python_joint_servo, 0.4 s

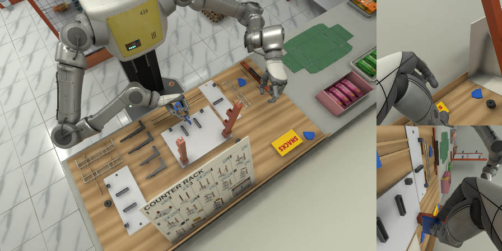R joints 40 46 -57 143 20 -57 -16, 519 -15 917, 77 17 -62, -15 99 8, 0, tips 17 41 133, 18 56 135, 7 49 68, -11 47 60. L joints 26 60 -13 124 54 -56 36, 650 287 980, 31 -33 -89, -88 26 -40, 29, tips 15 -19 122, 17 -82 124, 7 -47 80, -11 -43 71. Torso joints 631. Base. Camera 839 -190 1701, -33 19 -92, 54 84 -2
right.servo_j([0.697, 0.800, -1.003, 2.488, 0.353, -0.991, -0.272])
right.gripper.move(0.000)
right.move_thumb(0.017, 0.041, 0.133)
right.move_index(0.018, 0.056, 0.135)
right.move_middle(0.007, 0.049, 0.068)
right.move_ring(-0.011, 0.047, 0.060)
left.servo_j([0.449, 1.051, -0.234, 2.168, 0.939, -0.982, 0.625])
left.gripper.move(0.029)
left.move_thumb(0.015, -0.019, 0.122)
left.move_index(0.017, -0.082, 0.124)
left.move_middle(0.007, -0.047, 0.080)
left.move_ring(-0.011, -0.043, 0.071)
torso.move(0.631)
base.move(0.000, 0.000, 0.000)

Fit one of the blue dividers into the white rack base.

right.servo_j([0.503, 0.709, -1.090, 2.418, -0.058, -1.036, -0.324])
right.move_thumb(0.020, 0.071, 0.119)
right.move_index(0.024, 0.025, 0.118)
right.move_middle(0.007, 0.048, 0.068)
left.servo_j([0.450, 1.050, -0.235, 2.167, 0.938, -0.983, 0.625])
left.move_thumb(0.014, -0.019, 0.122)
left.move_index(0.017, -0.081, 0.123)
